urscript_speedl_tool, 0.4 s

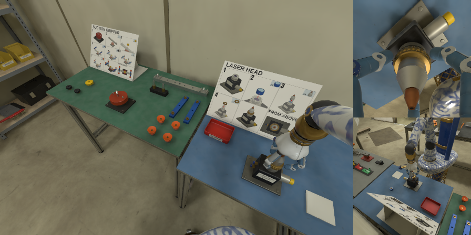R 365 539 263, 0 100 0, -13 0 -99, 62, tips 0 -39 146, 36 16 146, -31 22 146. Base. Camera 668, 0 75 66, 100 0 0

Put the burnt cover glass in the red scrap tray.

speedl(in_tool([-0.001, -0.001, -0.090, 0.00, 0.00, 0.00]), a=5)
rq_move(138)
set_thumb([0.000, -0.001, 0.003])
set_index([-0.001, 0.010, 0.000])
set_middle([-0.008, -0.003, 0.003])
set_base([0.000, 0.000, 0.000])
